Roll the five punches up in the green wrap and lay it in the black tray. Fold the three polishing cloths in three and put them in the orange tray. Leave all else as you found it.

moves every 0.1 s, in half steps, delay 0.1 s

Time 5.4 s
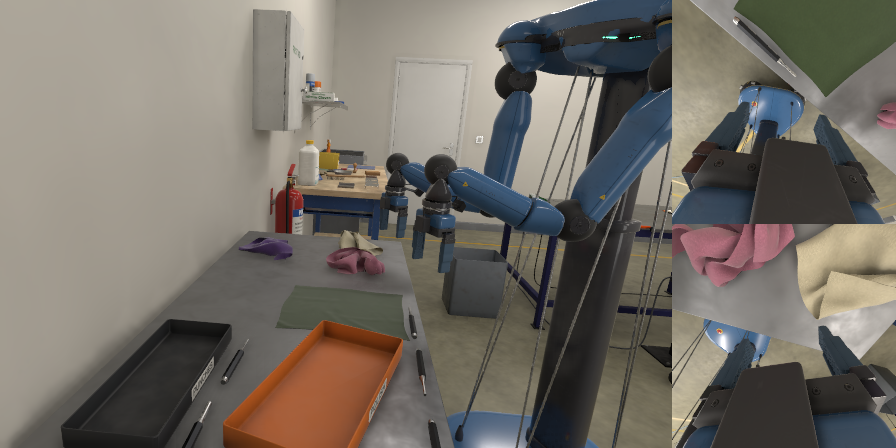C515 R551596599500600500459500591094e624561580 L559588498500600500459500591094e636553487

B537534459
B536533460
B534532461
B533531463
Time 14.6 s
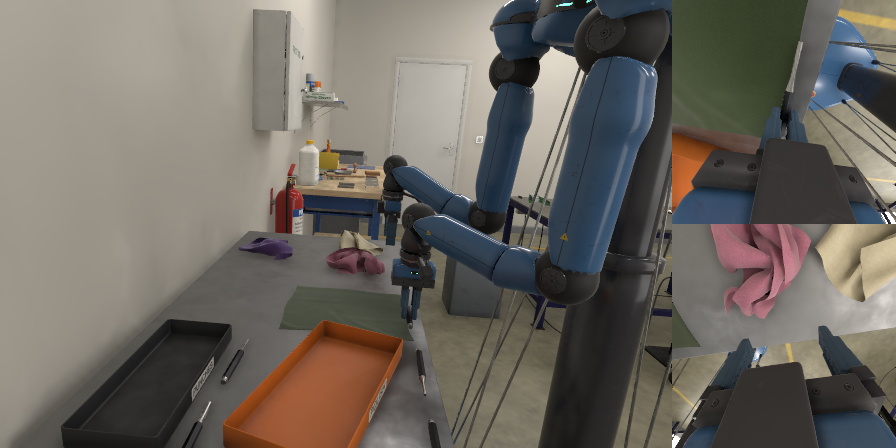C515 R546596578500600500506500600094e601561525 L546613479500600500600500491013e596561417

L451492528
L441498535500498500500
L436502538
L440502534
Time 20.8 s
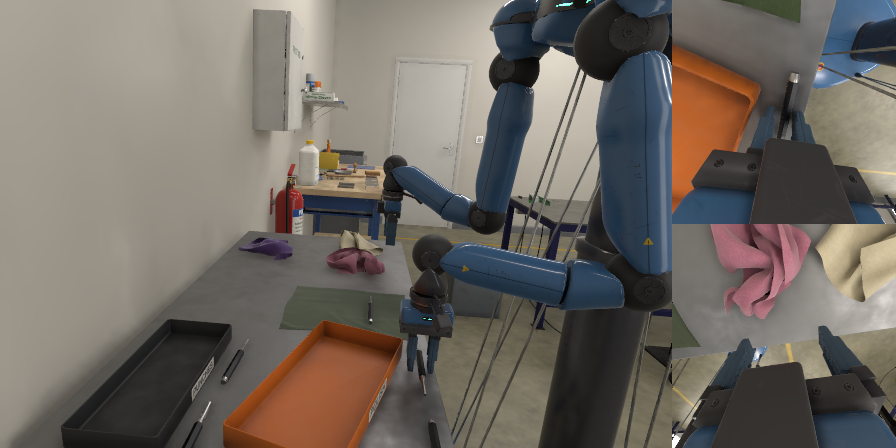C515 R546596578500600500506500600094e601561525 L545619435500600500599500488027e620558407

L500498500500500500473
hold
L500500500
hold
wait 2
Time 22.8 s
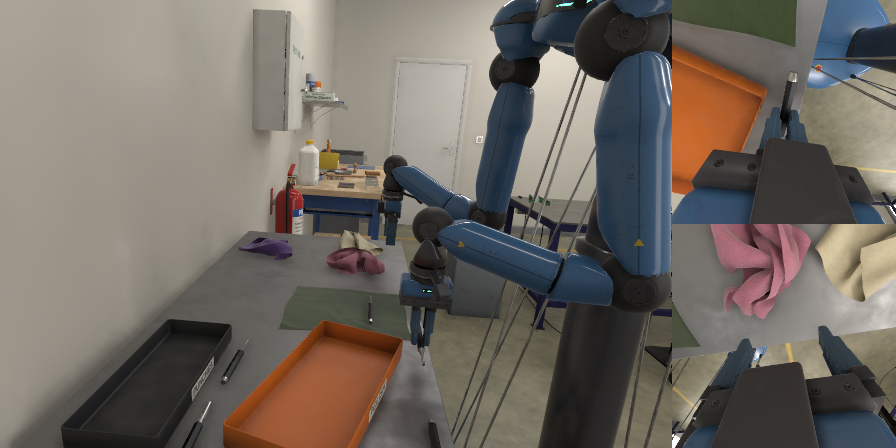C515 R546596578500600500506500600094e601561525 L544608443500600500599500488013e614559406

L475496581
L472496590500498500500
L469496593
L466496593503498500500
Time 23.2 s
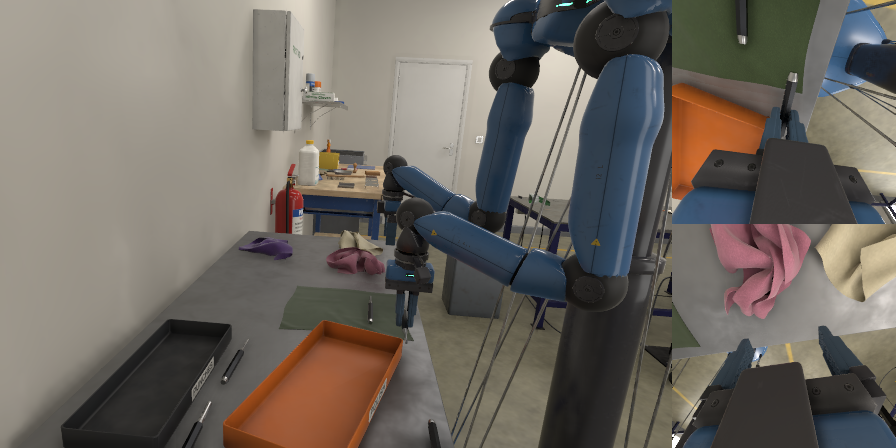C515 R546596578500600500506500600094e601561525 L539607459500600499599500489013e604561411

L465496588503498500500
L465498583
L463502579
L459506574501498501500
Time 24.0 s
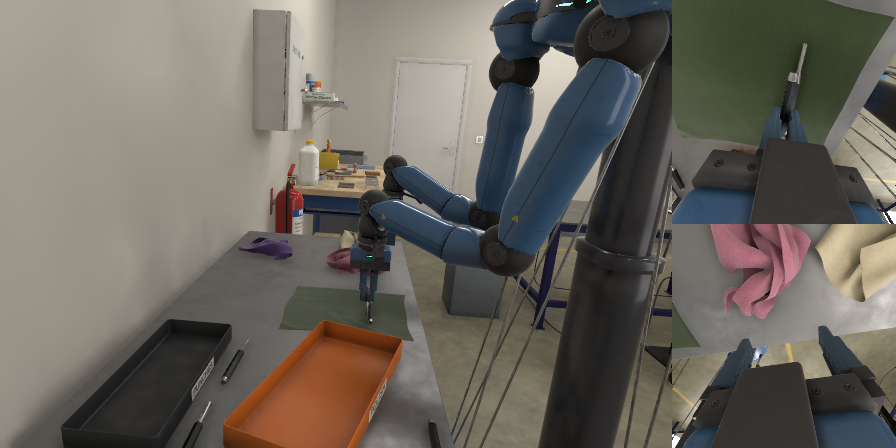C515 R546596578500600500506500600094e601561525 L522611494500600500600500491013e578557435

L486520520
L496520504
L500520500
L500520500
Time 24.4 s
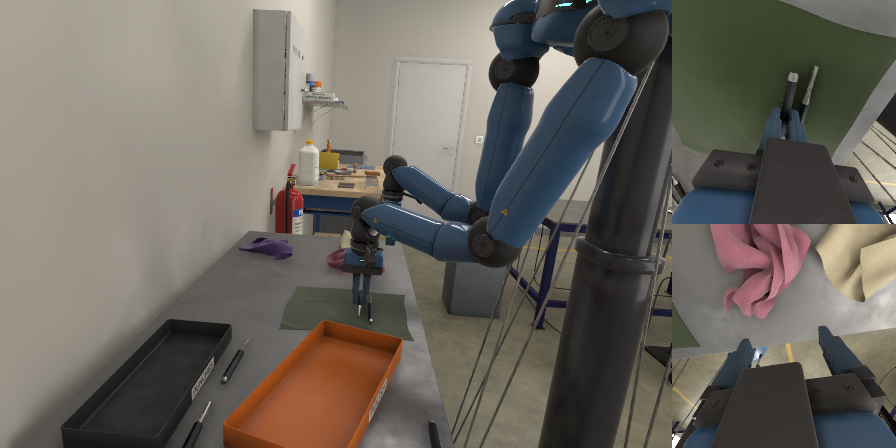C515 R546596578500600500506500600094e601561525 L519615498500600500600500491013e574555440

L500516500
L500510500500500500510
L500506500500500500506
hold
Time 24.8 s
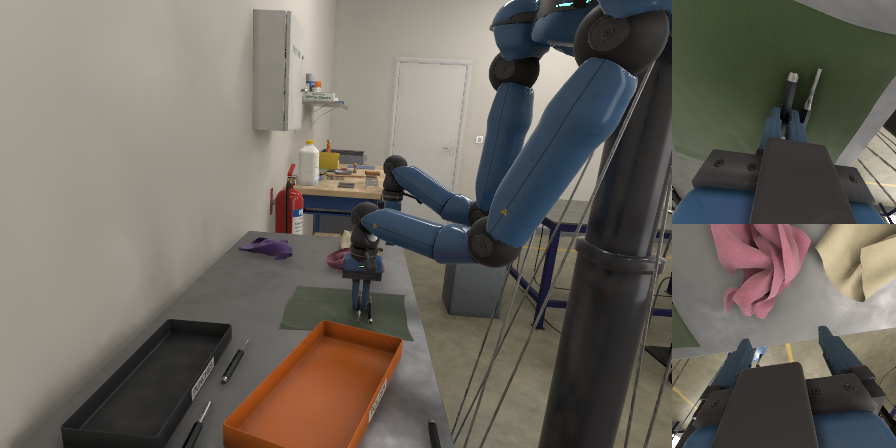C515 R546596578500600500506500600094e601561525 L519619498500600500600500491013e574554440

hold
hold
hold
hold
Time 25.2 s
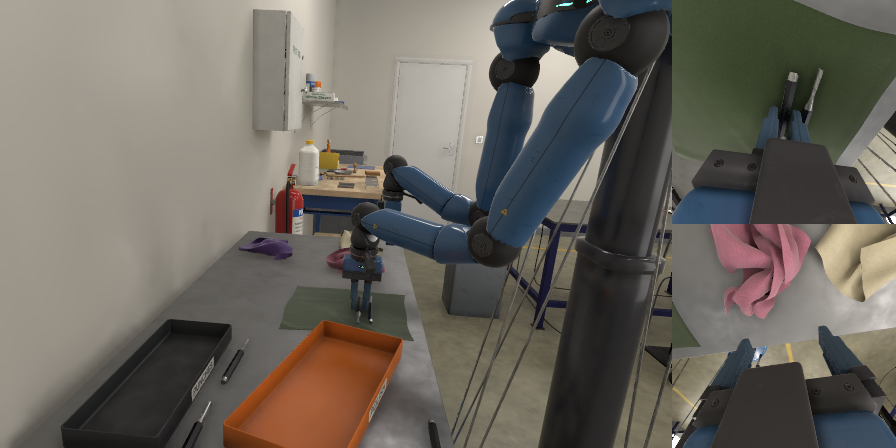C515 R546596578500600500506500600094e601561525 L519619498500600500600500491019e574554440

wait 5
L500460497
L500424492500500500511
L502436480
L506464467
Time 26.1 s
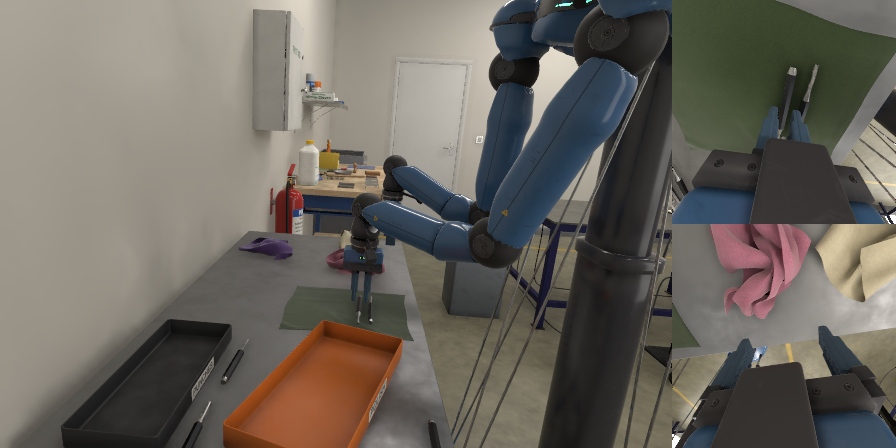C515 R546596578500600500506500600094e601561525 L519611497499600500600501491019e575555439

L512478447
L518484429
L524486415
L525488405
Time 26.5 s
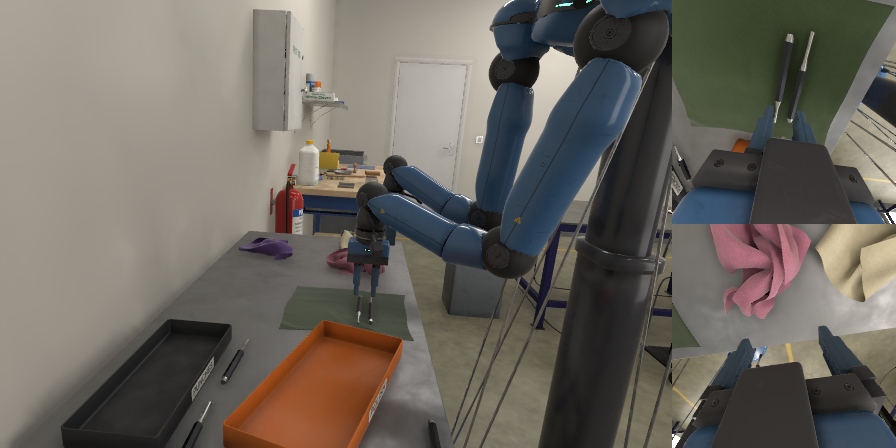C515 R546597578500600500506500600094e601561525 L521605486499600501600501491030e580558432

L528492399499500499500
L526494398
L525496402
L524498406
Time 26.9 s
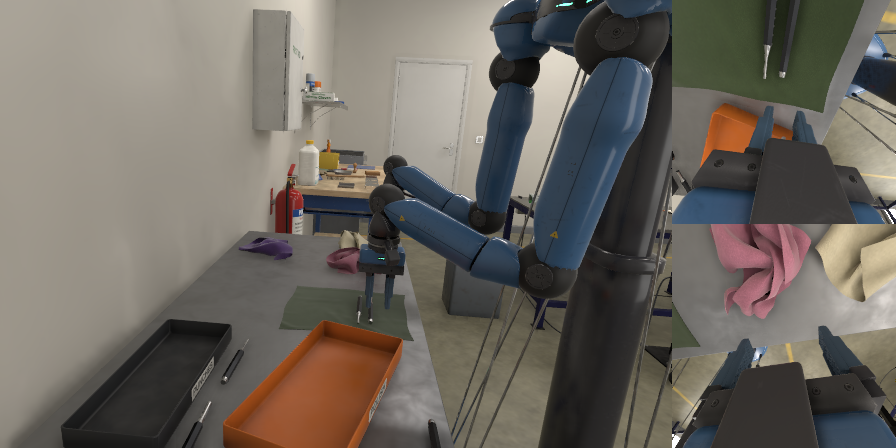C515 R546596578500600500506500600094e601561525 L527602465500600501600500491030e591561420

L518500409
L515502409
L517504405
L518506401
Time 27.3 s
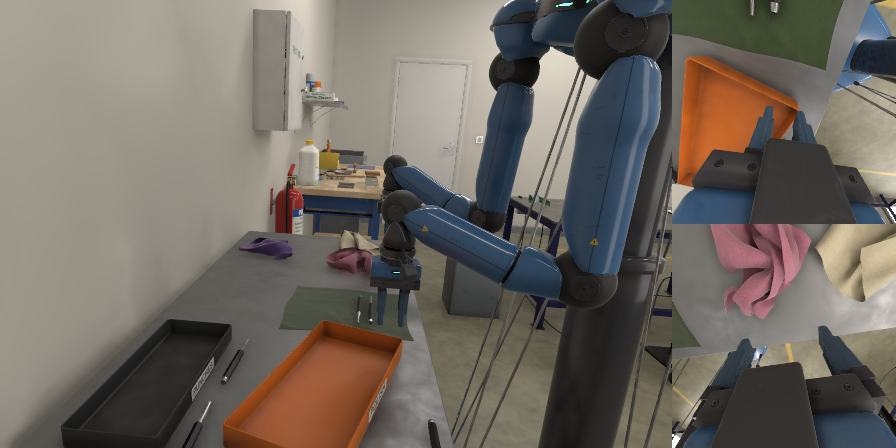C515 R546596578500600500506500600094e601561525 L532602442500600501600500491030e605561412

L518508395
L518508392
L516508394
L515508395
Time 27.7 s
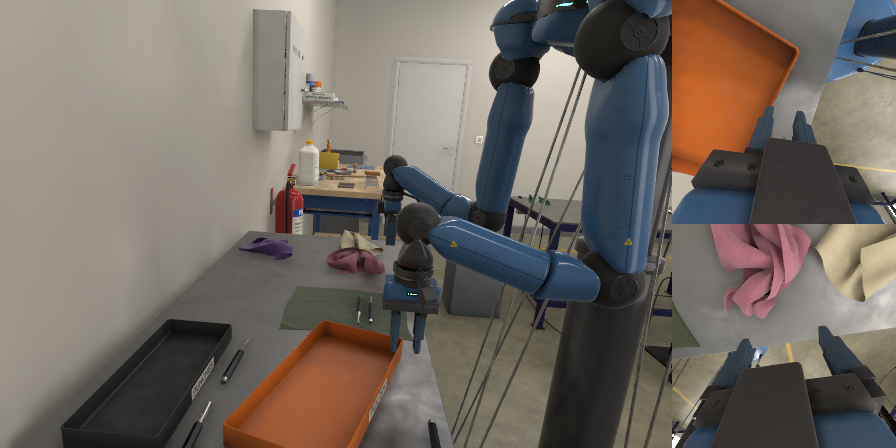C515 R546596578500600500506500600094e601561525 L535604422500600501600500491030e613560413

L515510398
L514510402
L511510411
L508508419
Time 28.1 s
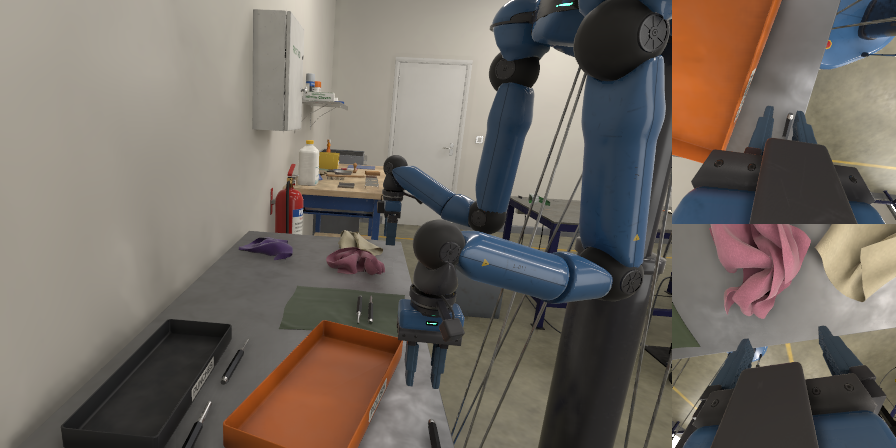C515 R546596578500600500506500600094e601561525 L539606398500600501600500491030e614560420

L509508431497500497500
L507506443
L505504460
L502504474
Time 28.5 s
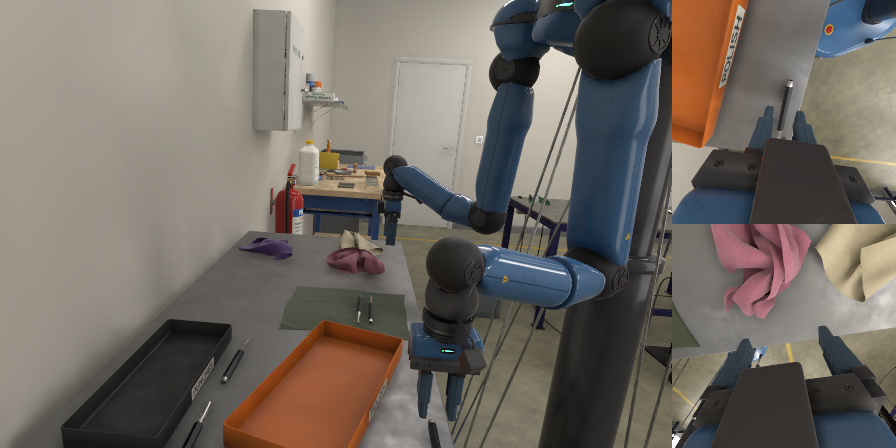C515 R546596578500600500506500600094e601561525 L540607385501600501600499491030e610560421

hold
hold
hold
L500506500
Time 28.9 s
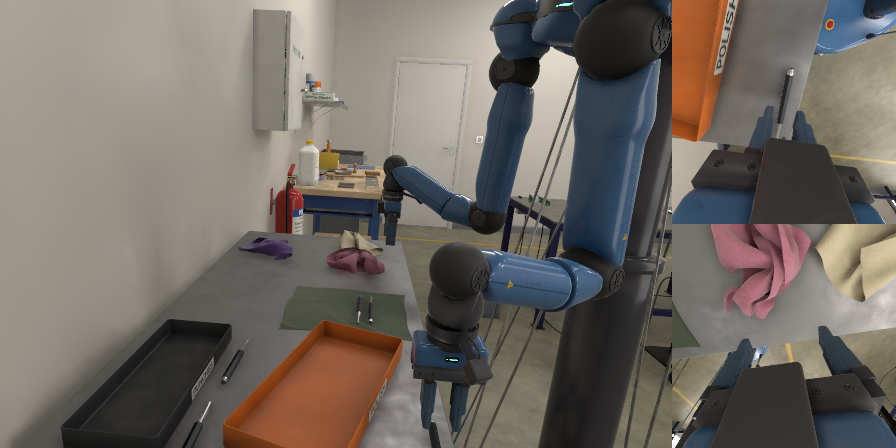C515 R546596578500600500506500600094e601561525 L541608382501600500600499491030e609560421

L500514500
L499524499
L499532499499500501500
L499534499
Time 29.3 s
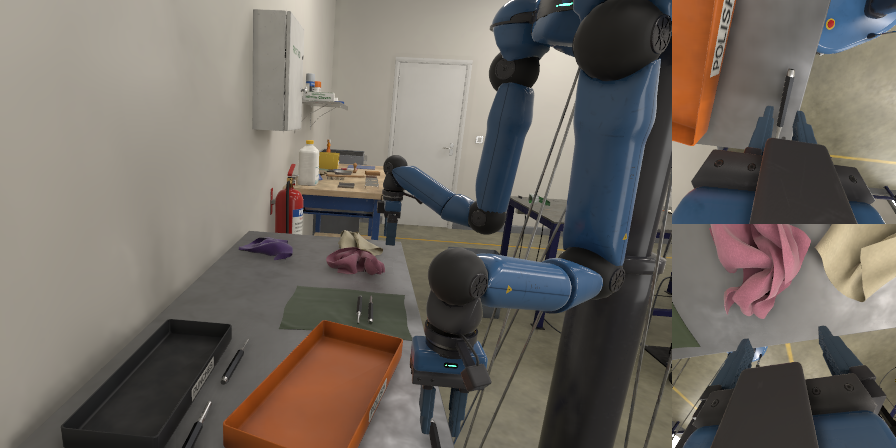C515 R546596578500600500506500600094e601561525 L541611382501600500600499491030e609560421

L500532500
L500526500
L500520500500500503500
hold
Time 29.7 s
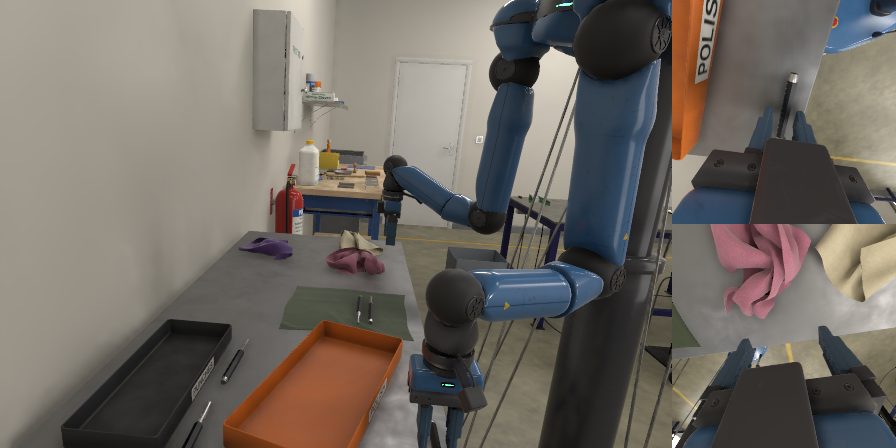C515 R546596578500600500506500600094e601561525 L540618381501600500600499491030e609560422

L500502500500500500500
hold
L500500500500500500470
hold
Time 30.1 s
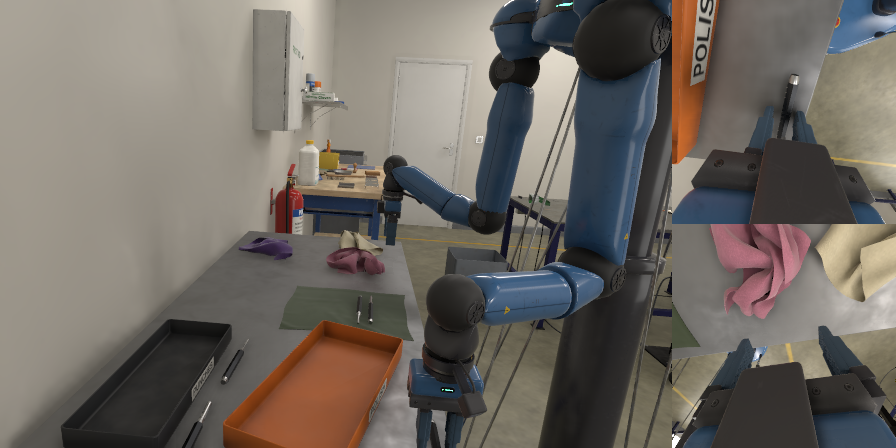C515 R546596578500600500506500600094e601561525 L540619381500600500600500491030e609560422

hold
hold
hold
hold
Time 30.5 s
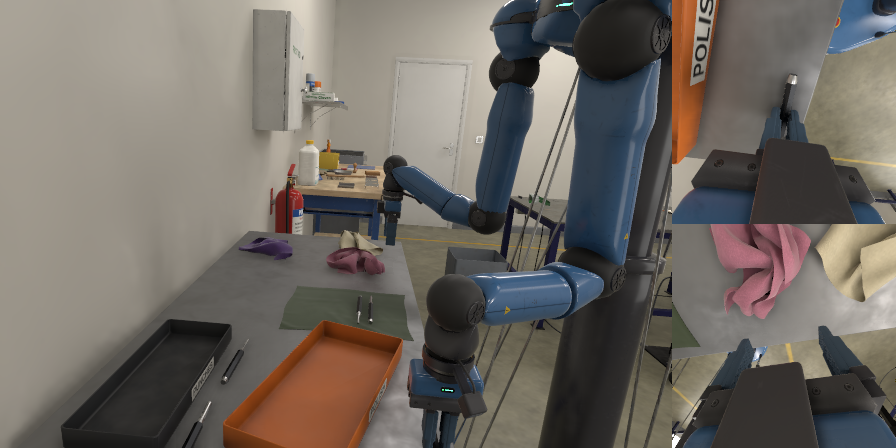C515 R546596578500600500506500600094e601561525 L540619381500600500600500491013e610560422

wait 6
R500500497500498500500 L502476507
R500500494500496500500 L503454514
R503500491500492500500 L502446521
R503500489500490500500 L501448528
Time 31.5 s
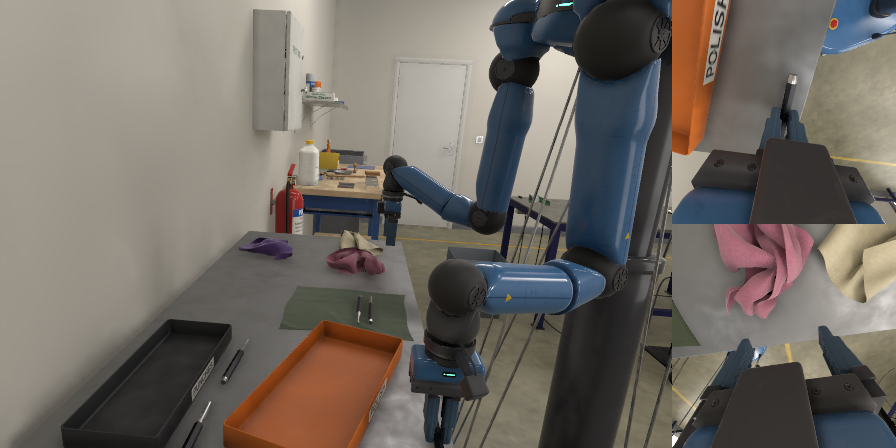C515 R546596577500600500503500600094e602561525 L541611384499600499600500491013e611560422

R503500489500488500500 L501464534
R501500487500486500500 L502484541
R501502484500484500500 L500492552
R501502484500482500500 L497494561
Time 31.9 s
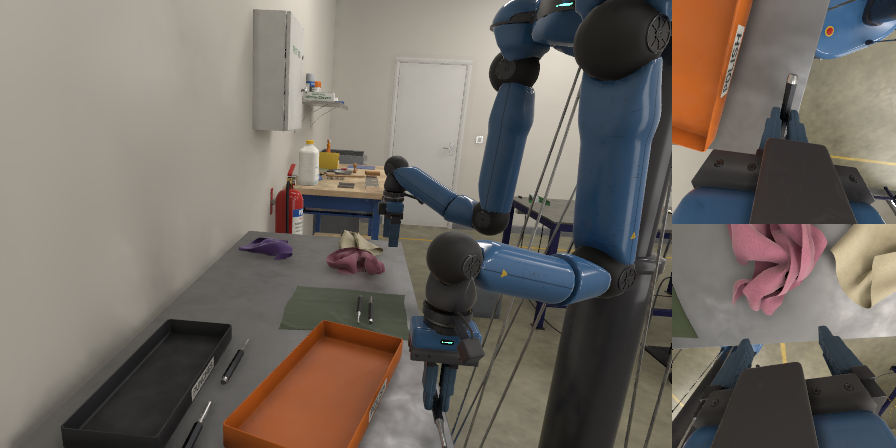C515 R546597574500600500494500600094e603561524 L541606392500600499600500491013e614559422

R501500484500480500500 L497494569
R502500483499478501500 L497494578
R502502480499478501500 L495494584
R502502480500476500500 L493496588503500500500
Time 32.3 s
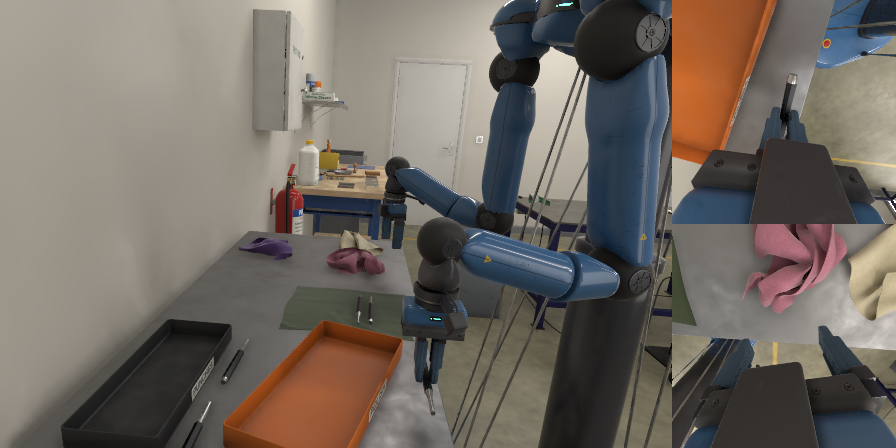C515 R547597570500600500476500597094e606561521 L540605410500600499600500491013e619559416

R501500479500474500500 L493496593
R501500479500474500500 L491496596
R501502479500474500500 L489496598
R501502479500474500500 L489498598
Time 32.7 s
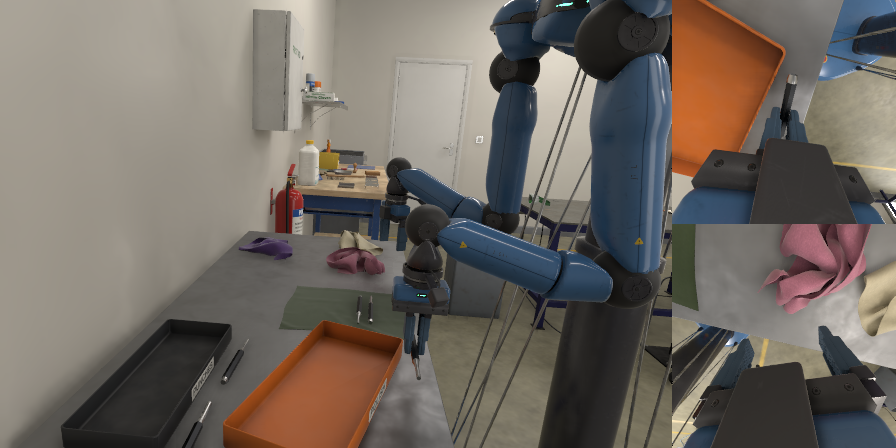C515 R547597566500600500460500591094e608561520 L539604428500600499600500491013e616559411

R502502477500474500500 L488498596
R502502477500474500500 L488498594
R501500479500476500500 L488498588
R501500479500476500500 L488498585
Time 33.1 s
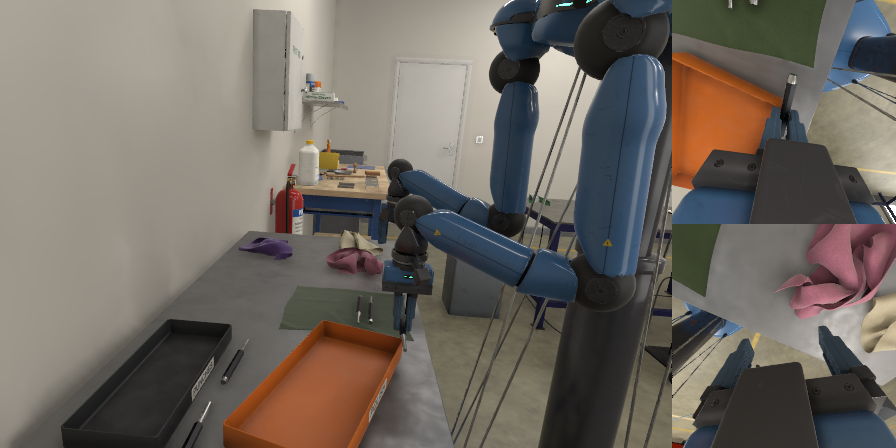C515 R547598561500600501442500582094e611561518 L537604449500600499600500491013e606561410

R502502477499476499500 L483500587
R504502476500476500500 L479502588
R502502474499476501500 L475504592
R504502473499474501500 L469506595
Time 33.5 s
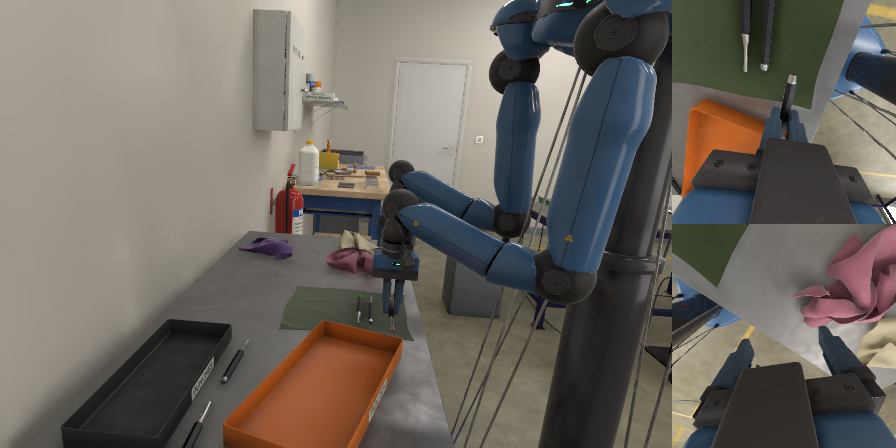C515 R548598556500600501428500570094e614560517 L533605468500600499600500491013e595561417

R502502472500474500500 L468508594
R502502472500476500500 L469510590
R504500473500476500500 L471512583
R504500476500476500500 L475512570
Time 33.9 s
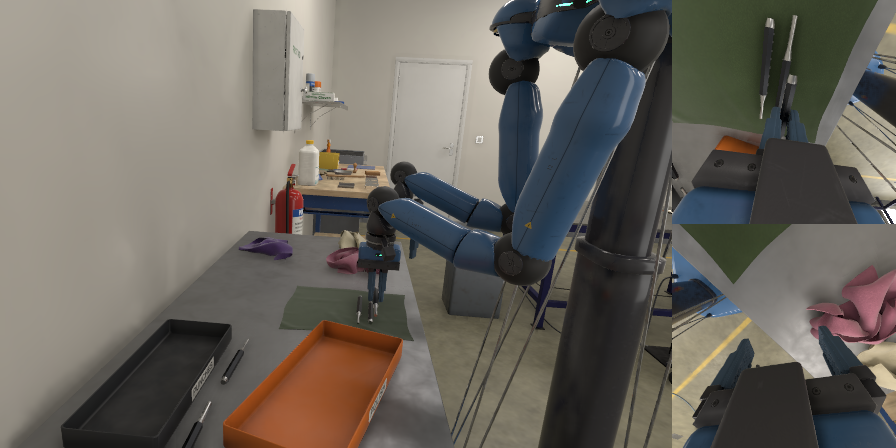C515 R548599550500600500416500555094e617560516 L526607488500600499600500491013e583559430

R502502477499476499500 L481512551
R504502479499476499500 L487512534
R504502479500476500500 L493514516
R505500480499476501500 L499516504
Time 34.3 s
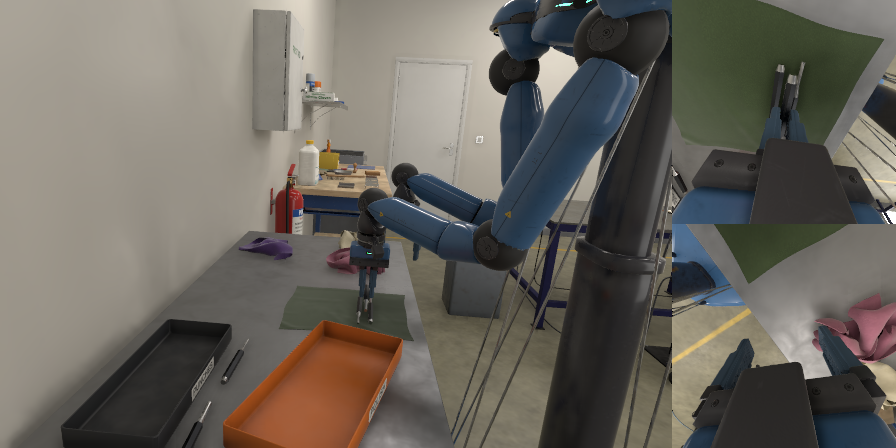C515 R549599545501600500407500538094e620560516 L523610498500600500600500491013e576555439

R504500482499476501500 L501516501
R504500484500478500500 L501516501
R503502489500480500500 L499514501
R500502492500484500460 L499510501500500500510
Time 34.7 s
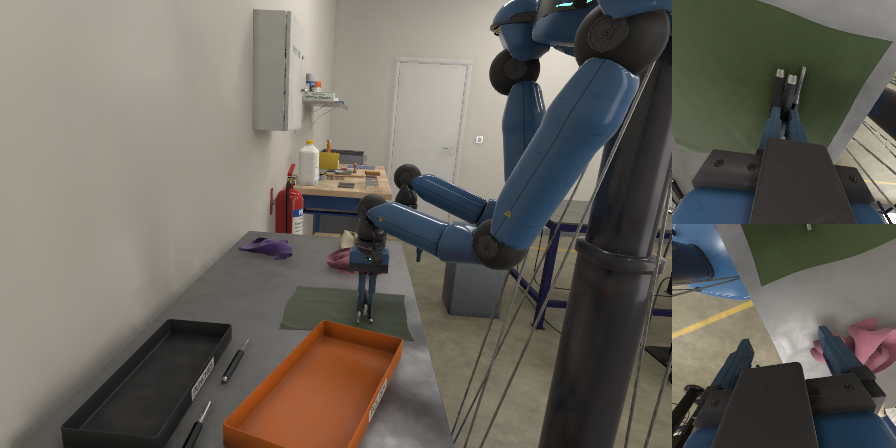C515 R550599541500600500402500521094e623559516 L523614498500600500600500491013e576555439

R500500494500486500460 L500504500500500500506
R501500496500490500460
R500500497500492500500
R500498497500494500463
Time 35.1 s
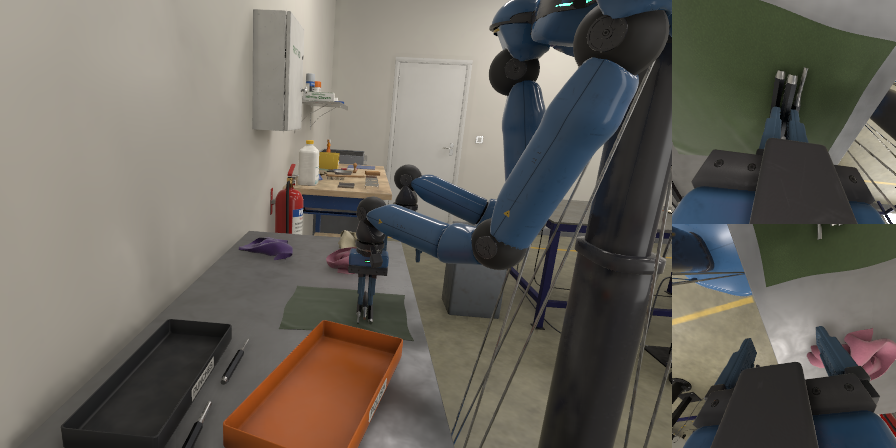C515 R550599540500600500401500512080e624559516 L523615498500600500600500491018e576555439

R500498500500496500500
R500500500500496500500
hold
hold
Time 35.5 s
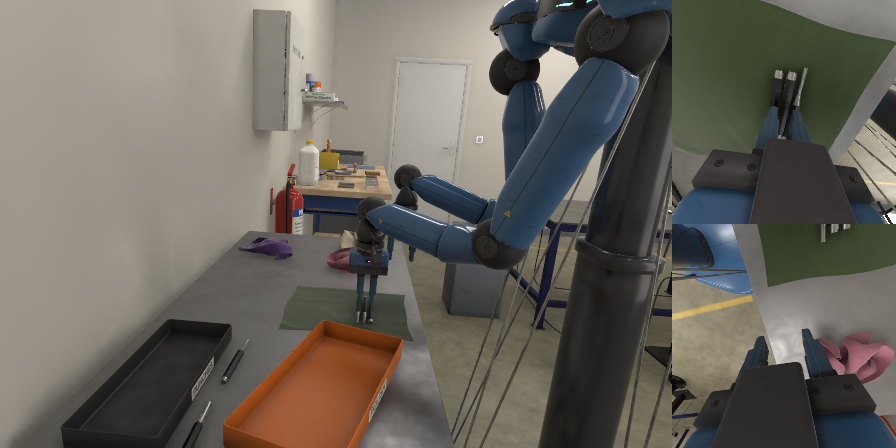C515 R549599540500600500400500508050e624559516 L523615498500600500600500491019e576555439

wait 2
L497464497
L496434493500500500508
L488446486
L481476476
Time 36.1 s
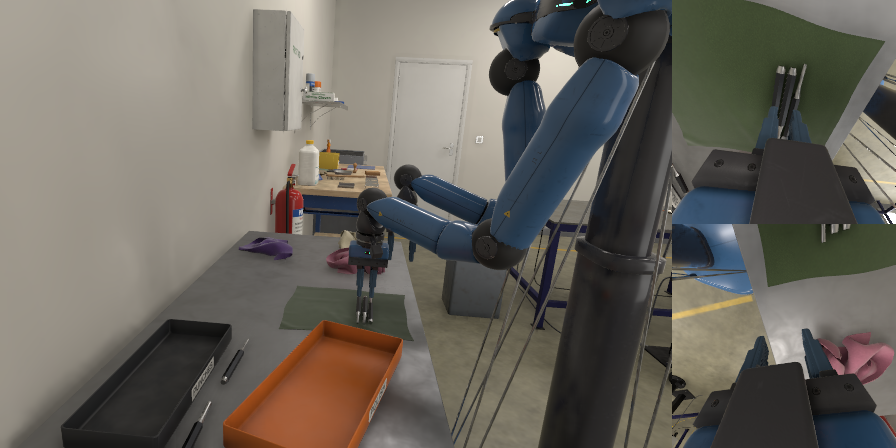C515 R549599540500600500400500508050e624559516 L522607497500600500600500491019e576555439

L467488462
L455490451
L445492442
L439494436
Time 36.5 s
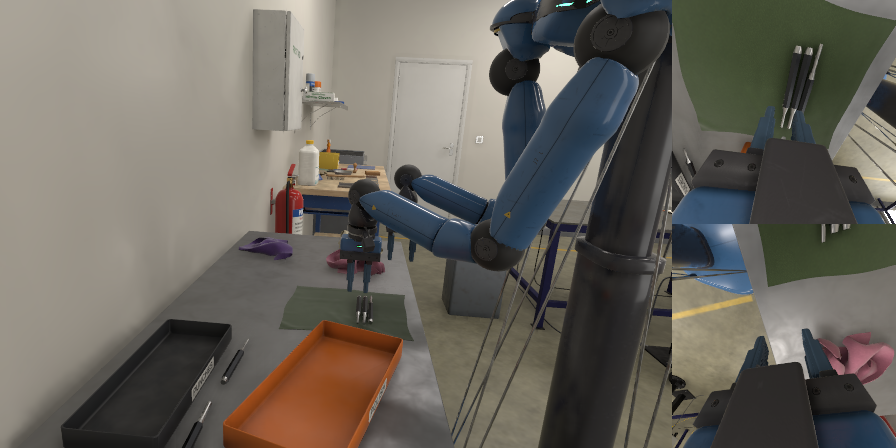C515 R550599540500600500400500508050e624559516 L515604490500600500600500491027e574555437

L435494429
L432494426
L431496425
L431498425
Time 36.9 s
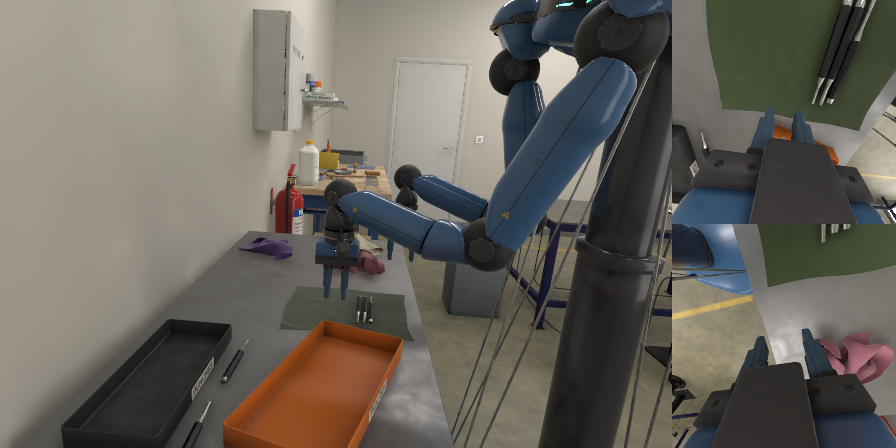C515 R549599540500600500400500508050e624559516 L501603475500600500600500491027e568554433

L434498431
L438500435
L438500438
L438502438
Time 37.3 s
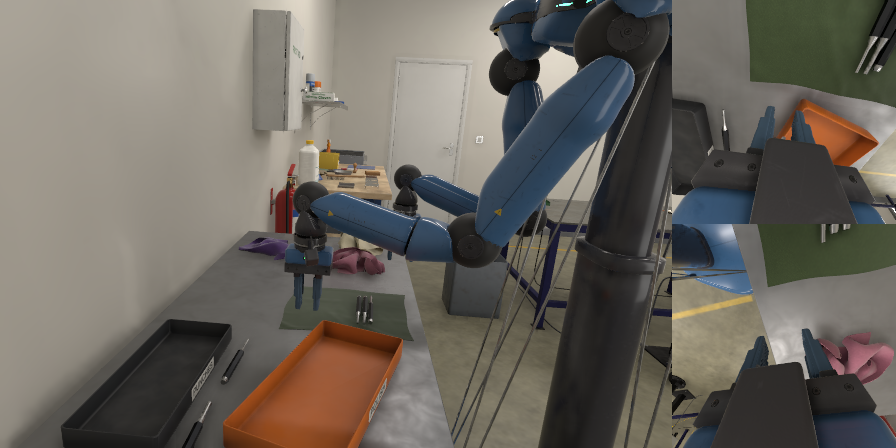C515 R549599540500600500400500508050e624559516 L485603458500600500600500491027e558551429

L435504435
L431508431
L431508431
L435508435
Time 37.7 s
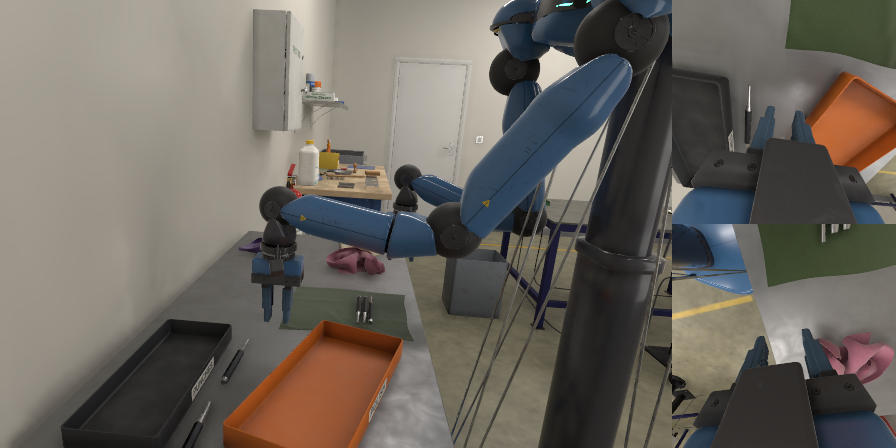C515 R549599540500600500400500508050e624559516 L470604443500600500600500491027e546544426

L442508445
L451506453
L464504465
L478502476500502500500
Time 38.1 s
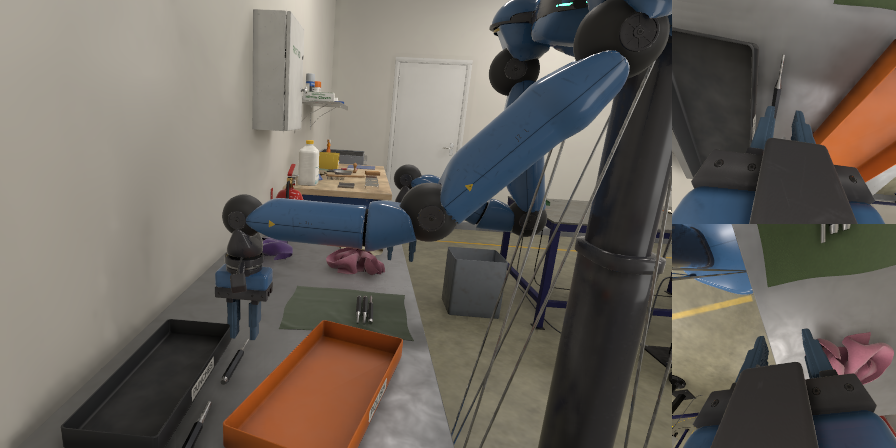C515 R549599540500600500400500508050e624559516 L458606432500600500600500491027e535536422

L491500489
L497500497
hold
hold
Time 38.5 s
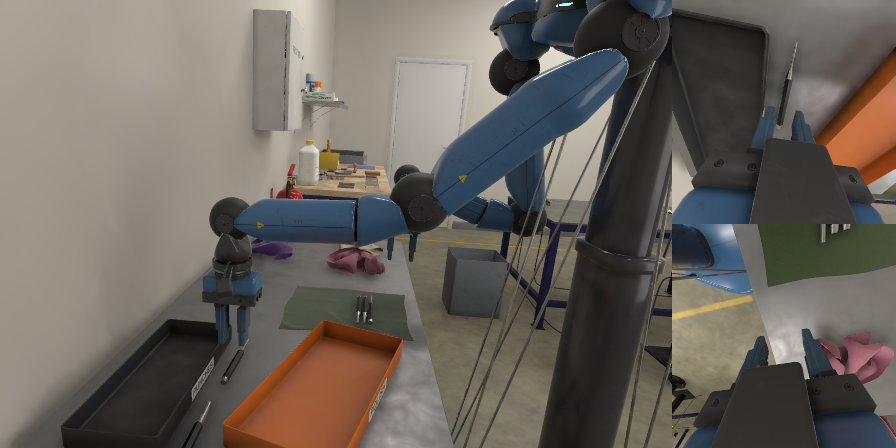C515 R549599540500600500400500508050e624559516 L456607430501600500600499490027e534535421

L501506501
L501516501
L499526501
L499534501500500503500
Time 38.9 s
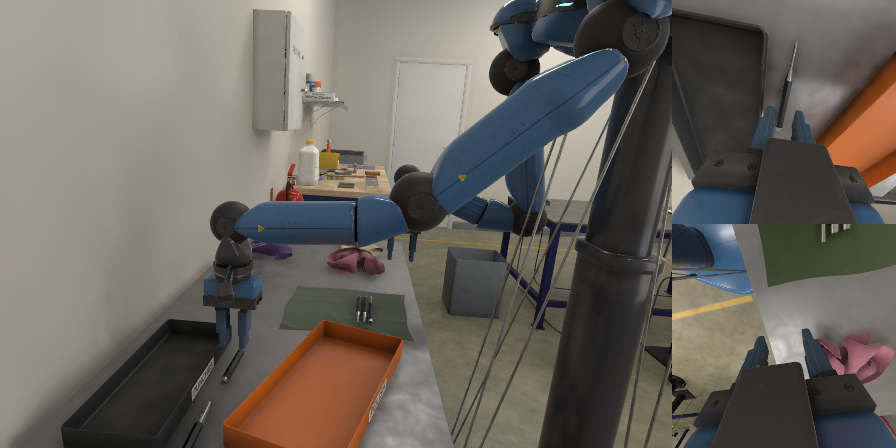C515 R549599540500600500400500508050e624559516 L456609430501600500600499490027e533534422

L500538500
L500538500
L499528501
L500518500
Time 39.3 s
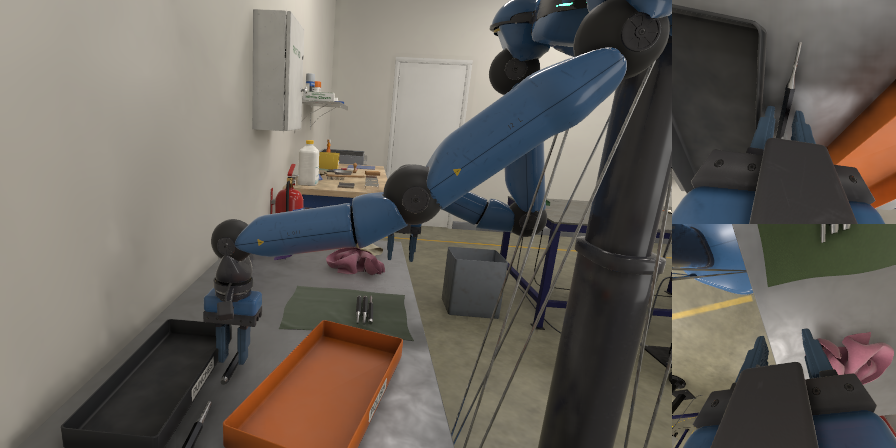C515 R549599540500600500400500508050e624559516 L455617430500600500600500490027e531532422

L500508500
hold
hold
L500500500500500500473
hold
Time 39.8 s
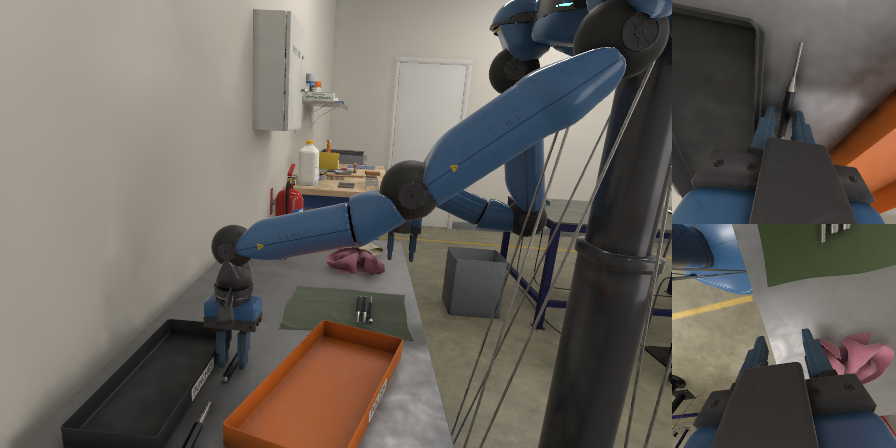C515 R549599540500600500400500508050e624559516 L455619430499600500600501490027e529530422

hold
hold
hold
hold
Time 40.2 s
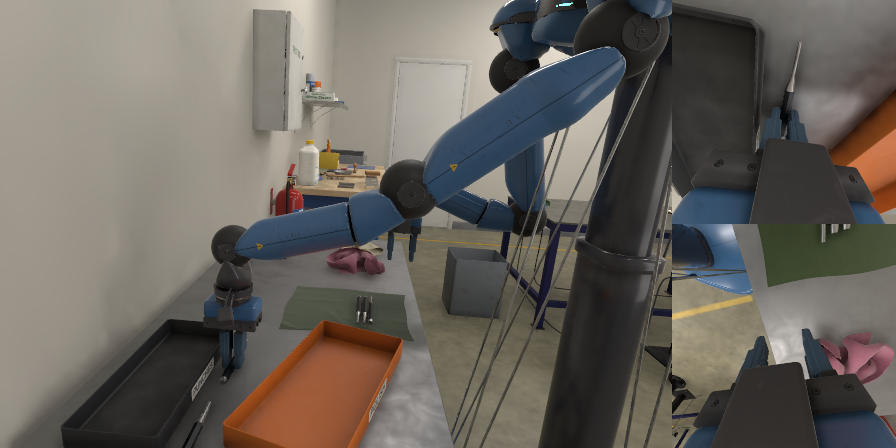C515 R549599540500600500400500508050e624559516 L455619430500600500600501490013e529530422

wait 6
L501476501
L501450501
L503440503
L506442506
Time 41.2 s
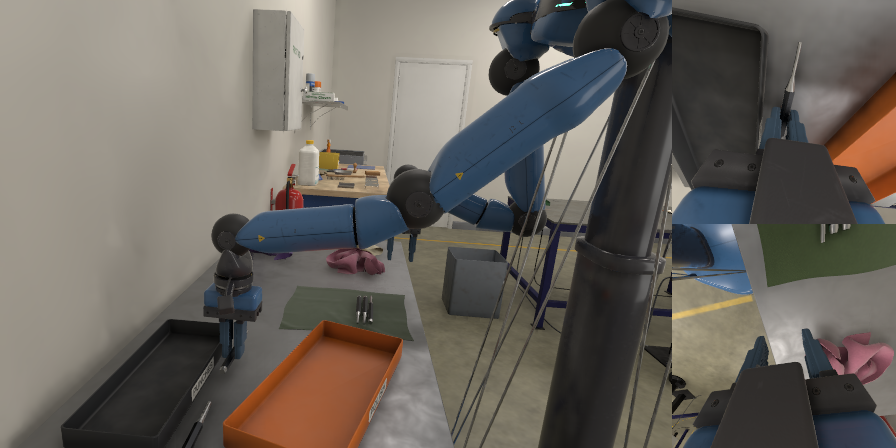C515 R549599540500600500400500508050e624559516 L455612430499600500600501490013e533533422

L512462511
L517482519
L529494531
L538494542
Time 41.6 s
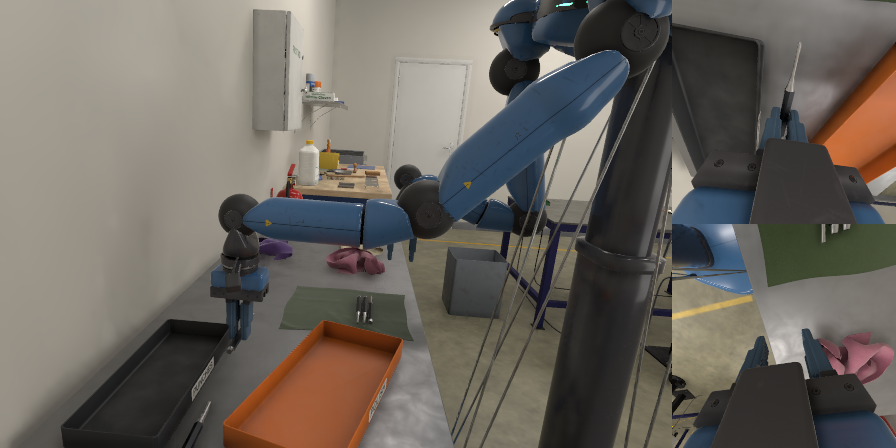C515 R549599540500600500400500508050e624559516 L460605434499600500600501490013e539539423

L548494554
L556494563500498500500
L562496568
L566498572
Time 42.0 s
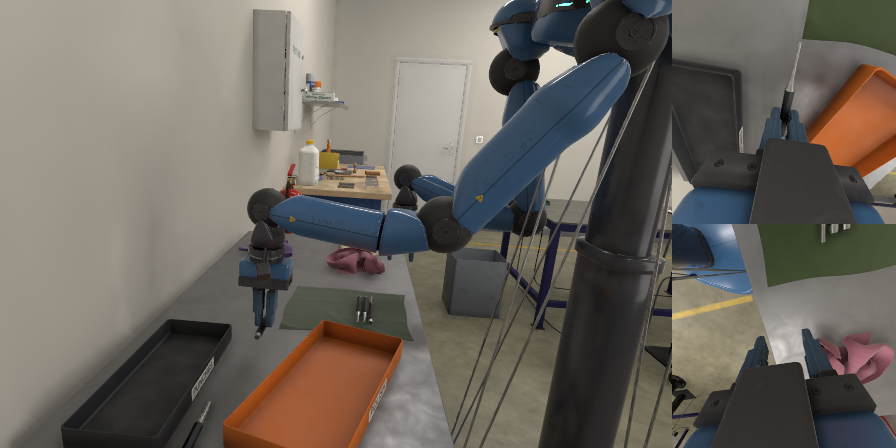C515 R549599540500600500400500508050e624559516 L472604448499600500600501491013e549546428

L568498574
L569498575
L571498574
L571498571500500497500
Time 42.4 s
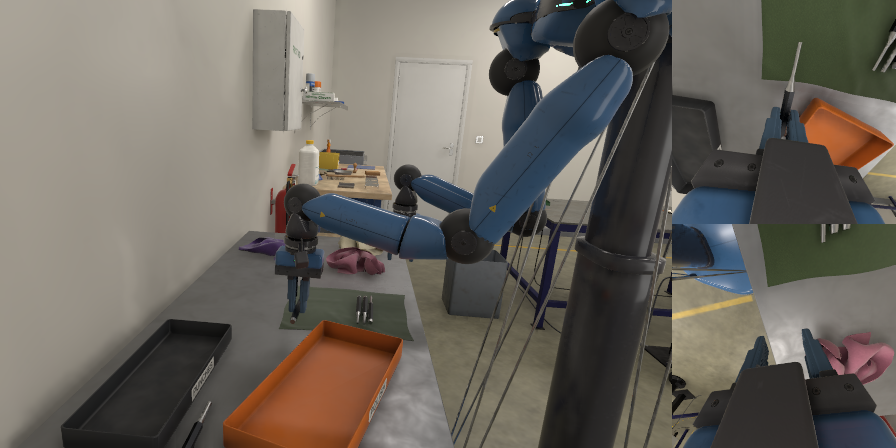C515 R549599540500600500400500508050e624559516 L487604464499600500600501491013e560551432

L566498564
L562500560
L563502555
L568506554
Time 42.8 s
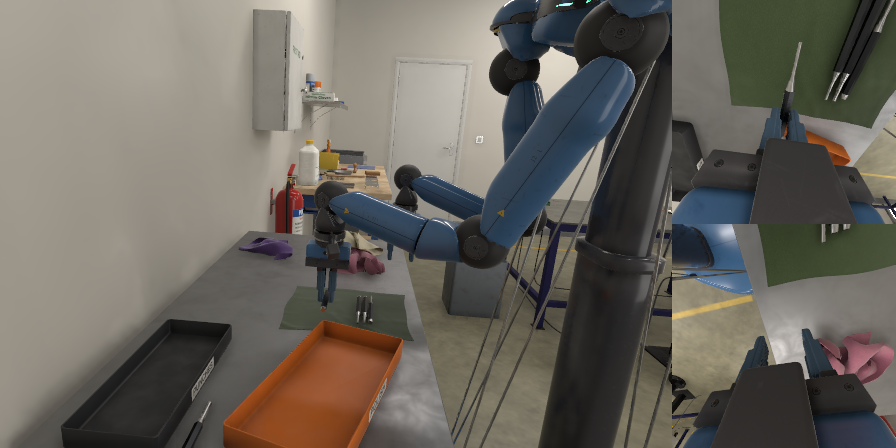C515 R549599540500600500400500508050e624559516 L499604476500600499600500491013e566553434

L570510554
L570512554
L566514550
L560518541
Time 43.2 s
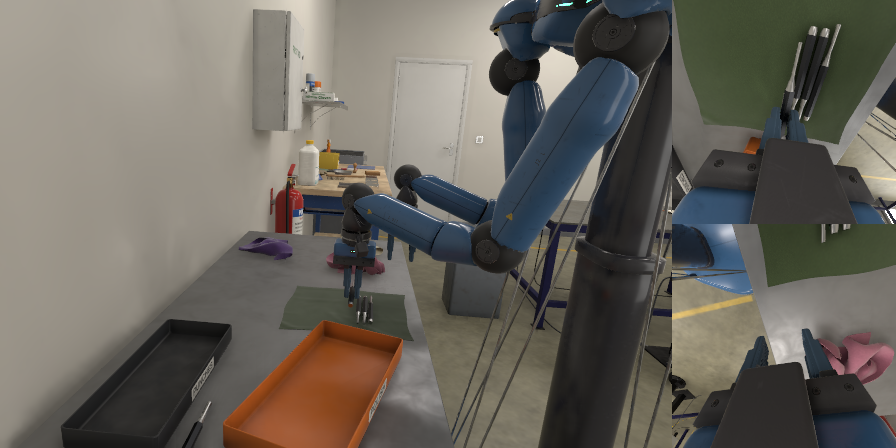C515 R549599540500600500400500508050e624559516 L515606487500600499600500491013e574556435

L544518532
L530516521
L516518510500498500500
L504520504
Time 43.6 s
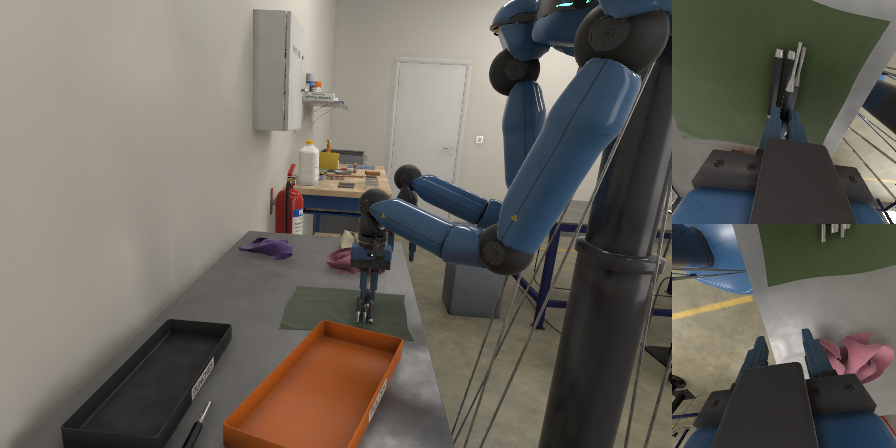C515 R549599540500600500400500508050e624559516 L524610493500600499600500491013e578557436

L500520500
L500518500
L500514500
L500510500500500500510
